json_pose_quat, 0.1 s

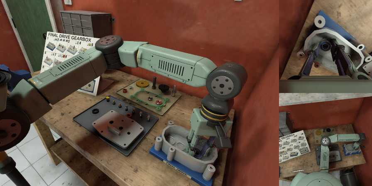R 711 -216 48, -1 -1 -100, -89 46 1, 34. Base. Camera 410 -372 432, 40 74 -54, 89 -46 4
{"arm": {"position": [0.711, -0.216, 0.048], "rotation": [0.006, 0.517, -0.856, 0.000], "gripper": 0.034}, "base": [0.000, 0.000, 0.000]}

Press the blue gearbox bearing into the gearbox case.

{"arm": {"position": [0.711, -0.215, 0.044], "rotation": [0.005, 0.524, -0.852, -0.005], "gripper": 0.025}}
